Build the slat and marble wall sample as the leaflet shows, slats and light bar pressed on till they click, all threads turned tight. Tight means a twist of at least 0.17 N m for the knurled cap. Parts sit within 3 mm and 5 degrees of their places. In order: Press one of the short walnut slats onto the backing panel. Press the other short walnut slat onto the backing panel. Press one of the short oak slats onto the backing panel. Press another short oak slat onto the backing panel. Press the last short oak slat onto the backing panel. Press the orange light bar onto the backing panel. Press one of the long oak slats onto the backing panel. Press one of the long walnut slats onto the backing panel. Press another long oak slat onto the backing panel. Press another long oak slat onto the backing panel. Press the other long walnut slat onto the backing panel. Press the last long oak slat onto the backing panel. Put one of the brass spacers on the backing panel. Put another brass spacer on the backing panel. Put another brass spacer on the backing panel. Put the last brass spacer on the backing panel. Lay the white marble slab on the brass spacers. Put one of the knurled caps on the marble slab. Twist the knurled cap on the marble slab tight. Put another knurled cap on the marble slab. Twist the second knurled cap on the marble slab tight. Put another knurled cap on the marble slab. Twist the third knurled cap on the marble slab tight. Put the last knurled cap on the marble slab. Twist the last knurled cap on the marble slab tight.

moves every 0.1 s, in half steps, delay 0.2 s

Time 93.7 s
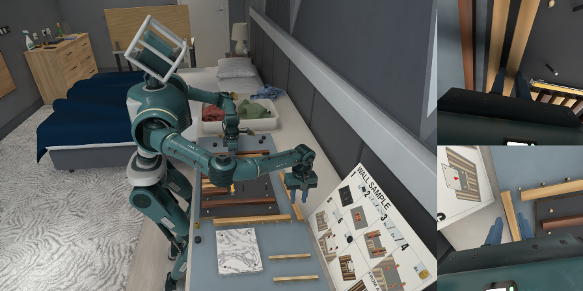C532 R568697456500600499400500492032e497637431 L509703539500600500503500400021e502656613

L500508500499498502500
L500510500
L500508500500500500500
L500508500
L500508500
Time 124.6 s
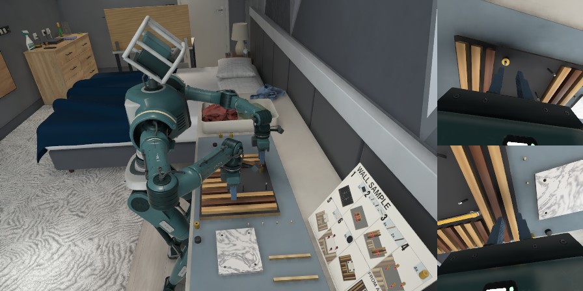C532 R505688456500600500503500400026e456630400 L540690516499600499503499400027e507642583

B490469500
B489467500
B488465500
B487463500
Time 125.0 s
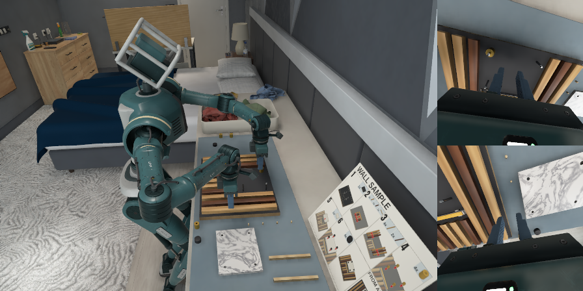C532 R502688445500600500504500400026e452630388 L537690504499600499503499400027e504642572

B487462500
B487462499
B488462499
B488463500
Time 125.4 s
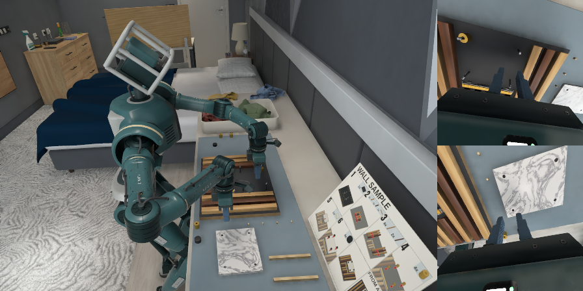C532 R497688429500600500504500400026e448630372 L532690488499600499503499400027e499642556

B488464500
B488466500
R500500500 B489468500
B490471500
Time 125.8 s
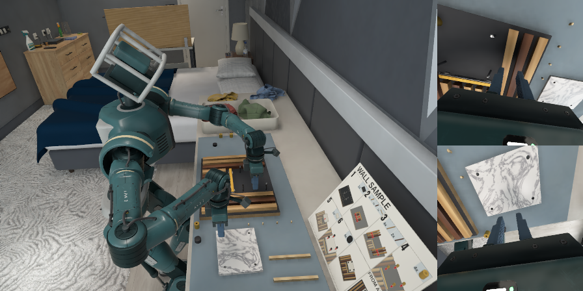C532 R492688412500600500503500400026e443630356 L527690472499600499503499400027e494642539

B491474500
B493479500
B494483500
B496487500
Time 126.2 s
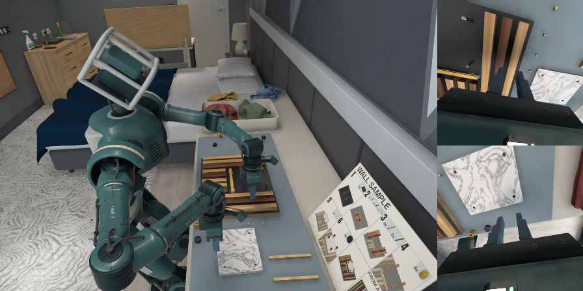C532 R488688399500600500503500400026e439630343 L524690459499600499503499400027e490642526

B497491500
B499495500
hold
hold
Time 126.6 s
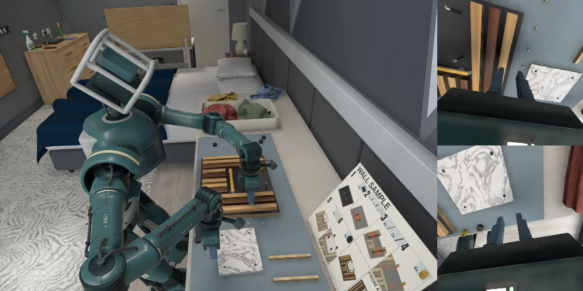C532 R487688393500600500503500400026e437630337 L522690453499600499503499400027e489642520

hold
hold
R496500523500500500504 L496502526500500500503
R491500550 L490504557
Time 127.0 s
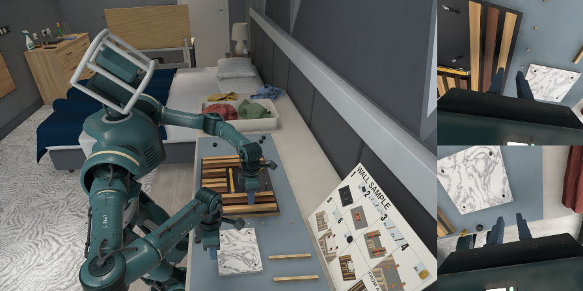C532 R487688393500600500503500400026e438630336 L522690452499600499503499400027e489642520

R482502579 L485506590
R476504595 L481506608
R468508604 L479506619
R463510608 L478506624
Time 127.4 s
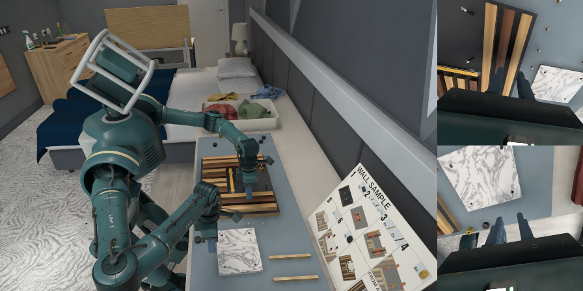C532 R485688402500600500503500400030e445632339 L520690463500600499503499400030e488644532

R458514607e599524572 L477506625
R457520603e594526581 L477506625
R458524588e577530579 L478506624
R461528572e558534574 L478508624
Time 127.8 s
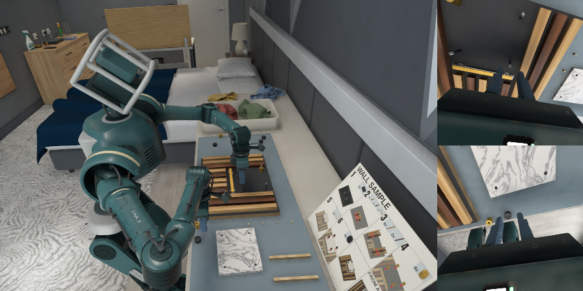C532 R477691425500600499504499400030e465637351 L516692489500600499503499400030e482646557

R474532546e534528550 L478506624
R486532525 L480506625
R495520509 L478506624
R497508503 L478506624
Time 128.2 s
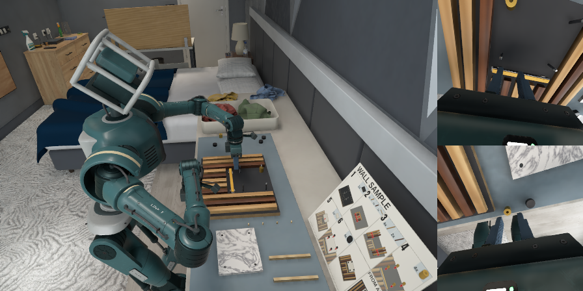C532 R470697440500600499504498400030e479644366 L511693516500600499503499400030e468645578

L477506625
L478508624
L480508625
L480506625
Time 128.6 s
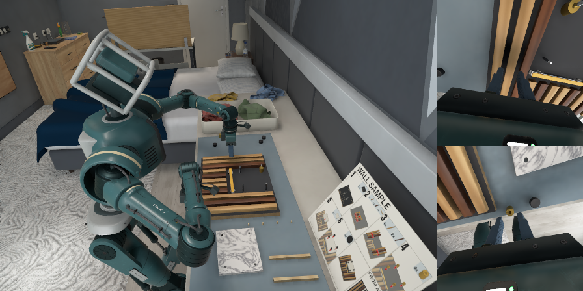C532 R469699441500600499504499400030e479645367 L506694543500600499503499400030e450641593

L478506624
L477506625
L478506624
L478506624
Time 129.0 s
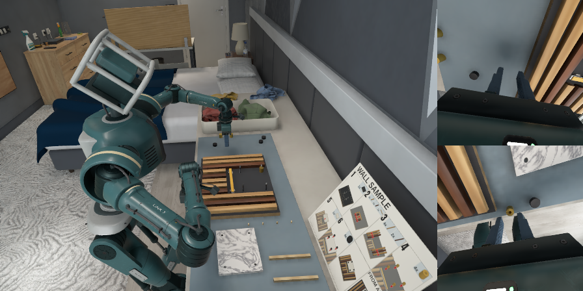C532 R469699441500600499504499400030e479645367 L502696570500600499503499400030e433636600

L479506622
L479506616
L483506596
L487504573
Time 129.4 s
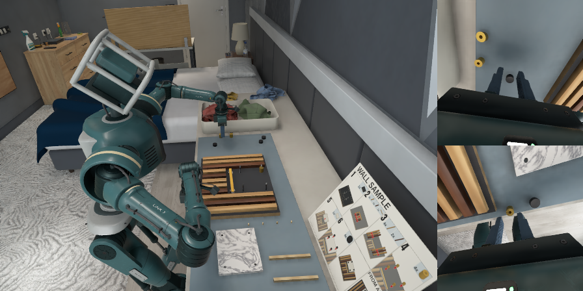C532 R469699441500600499504499400030e479645367 L497697596500600499503499400030e422633603

L494502540
L498500514
hold
hold
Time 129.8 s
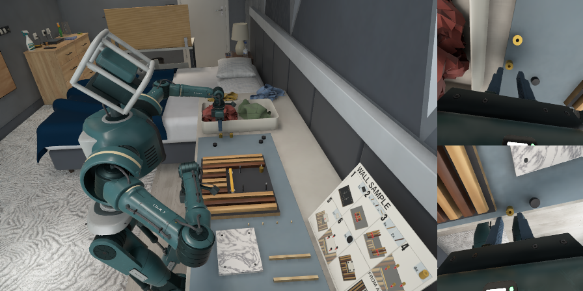C532 R469699441500600499504499400030e479645367 L494698612501600499503499400030e420632603

hold
hold
R502500501
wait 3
R500520500
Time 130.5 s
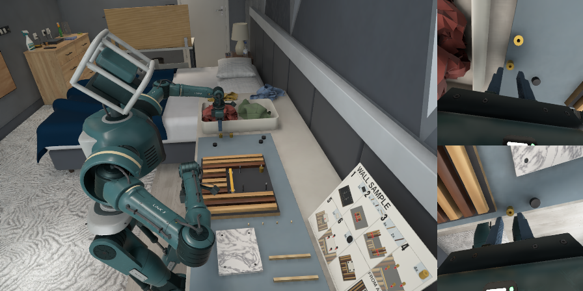C532 R469699441500600499504499400030e479645367 L494698612501600499503499400030e420632603

R500538500
R498544499
R498540499
R500532500
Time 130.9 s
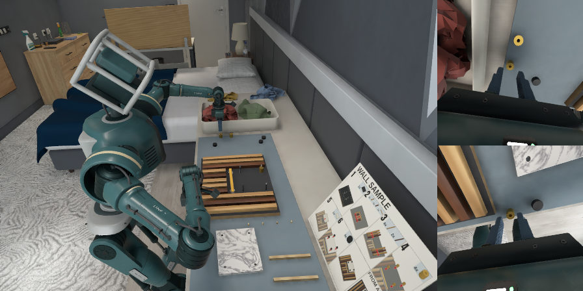C532 R469704441500600499504499400030e478647367 L494698612501600499503499400030e420632603

R500524500
R499514502
hold
hold
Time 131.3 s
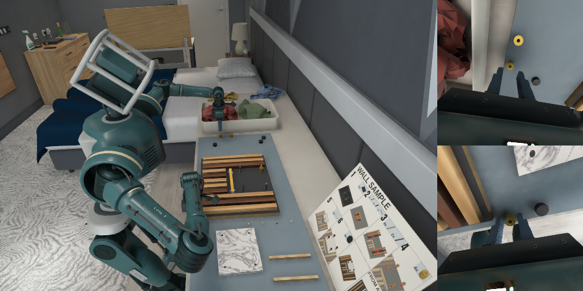C532 R469711441500600499504499400030e477651367 L494698612501600499503499400030e420632603

R500498500499498502470
hold
R500500500500500500500
hold
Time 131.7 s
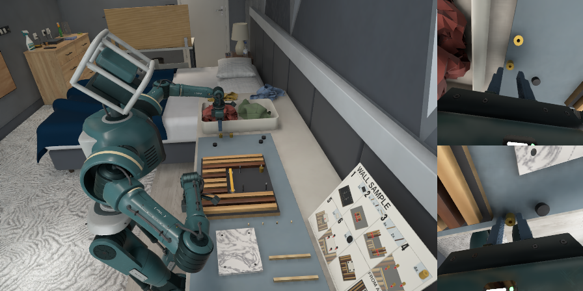C532 R469711441499600498504498400023e477651368 L494698612501600499503499400030e420632603

R500496500
R503478503
R509456508
R526438525
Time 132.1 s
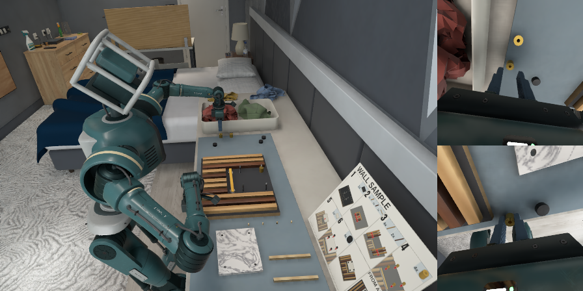C532 R469710441499600499504499400018e477651368 L494698612501600499503499400030e420632603

R546432542
R564440558
R573450568
R579462573
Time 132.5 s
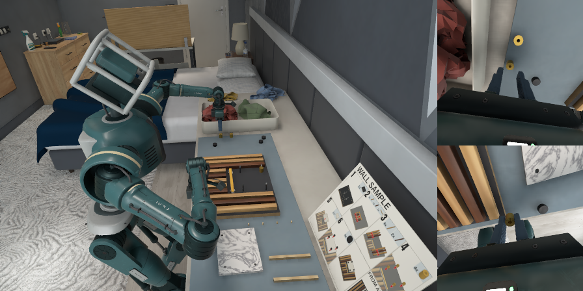C532 R476697448500600498504498400018e482646373 L494698612501600499503499400030e420632603

R581472575
R582480576
R584486577
R584494577
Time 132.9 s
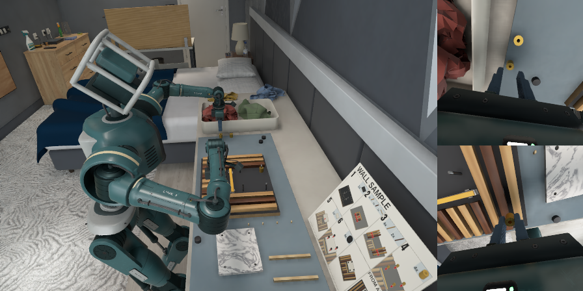C532 R493690464499600498504498400018e490641388 L494698612501600499503499400030e420632603

R581500575
R570510566
R555520550
R536530531
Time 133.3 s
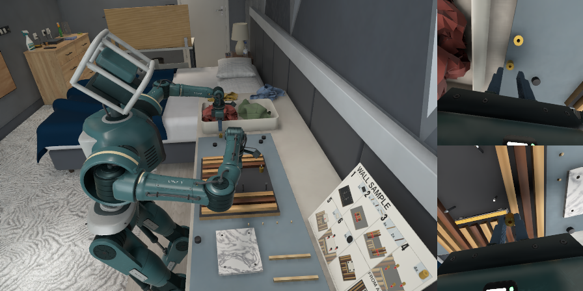C532 R510688480499600498504498400018e494639406 L494698612501600499503499400030e420632603

R520532517
R509522505
hold
hold
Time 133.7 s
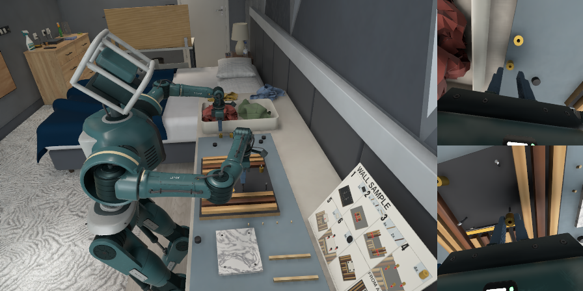C532 R517694486500600498504498400018e494640415 L494698612501600499503499400030e420632603

hold
R500504500
R497508500
R497510500
R500510500
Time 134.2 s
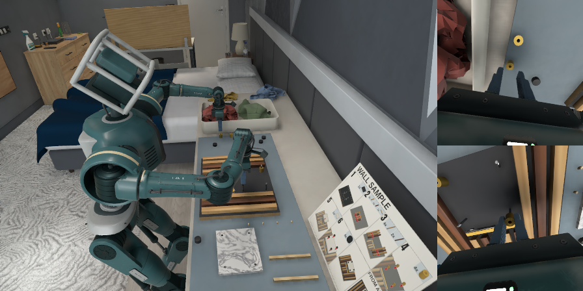C532 R517695486500600499504499400018e494641415 L494698612501600499503499400030e420632603

R500510500
R500510500
R500506500
hold
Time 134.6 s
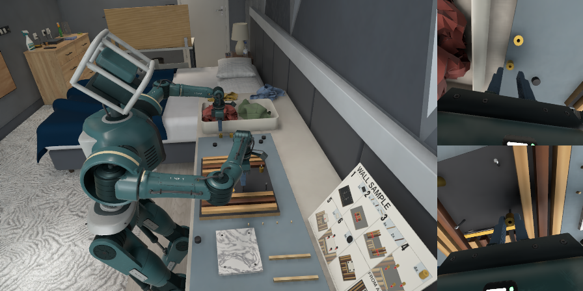C532 R517697486500600499504499400018e494642415 L494698612501600499503499400030e420632603

hold
R500516500
R500532500
R500536500
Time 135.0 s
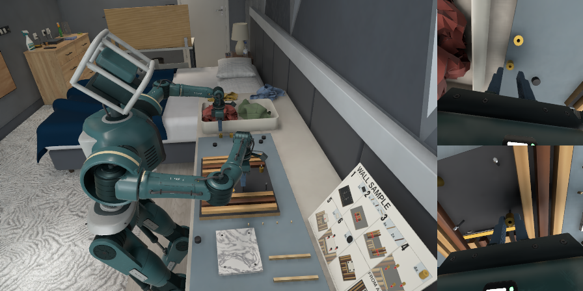C532 R517698486500600499504499400018e494642416 L494698612501600499503499400030e420632603

R500532500e497508497
R500522500
R500514500
hold
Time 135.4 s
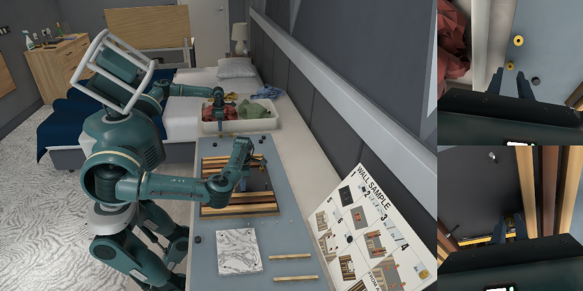C532 R517705486500600499504499400018e493645416 L494698612501600499503499400030e420632603

hold
R500502500500500500510
R500502500500500500509
hold
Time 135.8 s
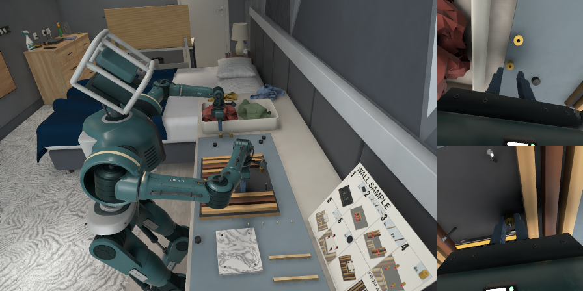C532 R517706486500600499504499400018e493646416 L494698612501600499503499400030e420632603

hold
R500496500 L500504500
R500474500 L500520500
R498450496 L502538501
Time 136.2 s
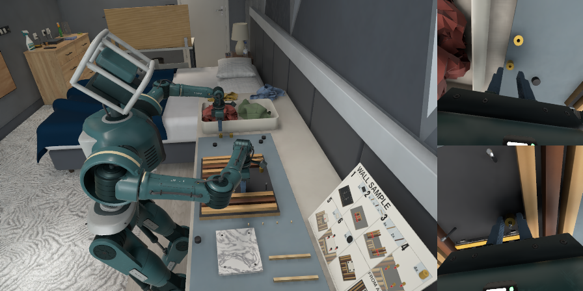C532 R517706486500600499504499400027e493646416 L494698612501600499503499400030e420632603

R492434475 L502544501
R482432450 L500540500
R471446420 L500532500
R460468399 L500524500
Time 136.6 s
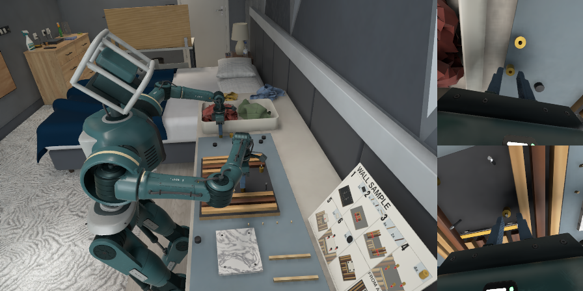C532 R516696483500600499504499400027e494642413 L495706612501600499503499400030e421633603

R456484388e479492384 L501512498
R455490387e469492383 L500504497501500498470
R456494388e461494389
R459496394e452498396 L499500502500500500500
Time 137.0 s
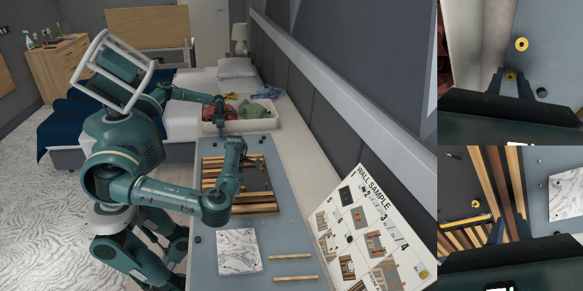C532 R507689462501600499504499400027e492639392 L495710612501600499503499400030e423634603

R465498412e454496413
R472500431
R484502463
R495502488
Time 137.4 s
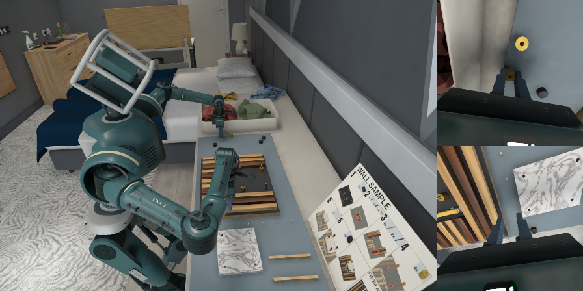C532 R499688441500600499504499400027e483638370 L495710612501600499503499400019e422634603

hold
L501496498
L502476494
L505454485
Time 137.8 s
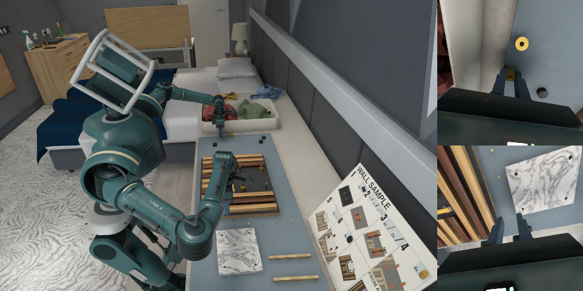C532 R498688438500600499504499400027e480638366 L495710612501600499503499400018e422634603

L510442458
L516440429
L521446408
L525458395
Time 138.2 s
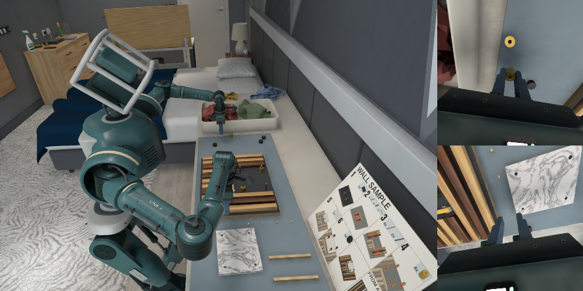C532 R498688438499600499504499400027e480638366 L496700606501600500503499400018e421633603

L527468389e539504494
L527474389
L528478387
L526484387
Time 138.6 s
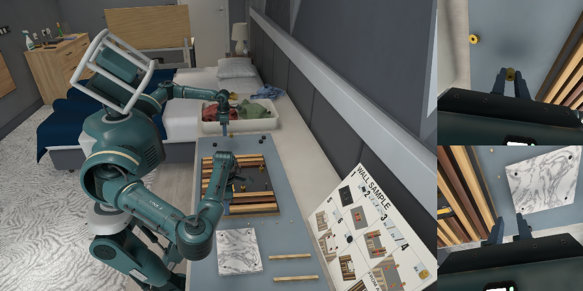C532 R498688438500600499504499400027e480638366 L501692584501600500503500400018e426633602

L527486386
L528488387
L528492387
L527498386
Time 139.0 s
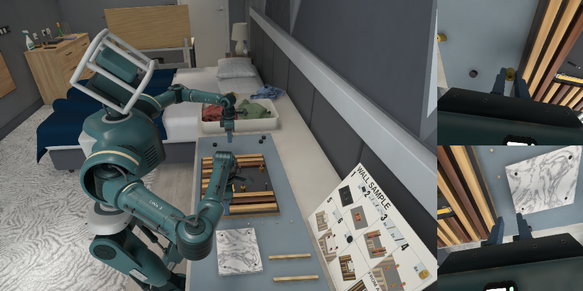C532 R498688438500600499504499400027e480638366 L507688559500600500503500400018e440637598

L527502386e580514447
L527506389e574512445
L524512402e565510445
L518520423e548514454
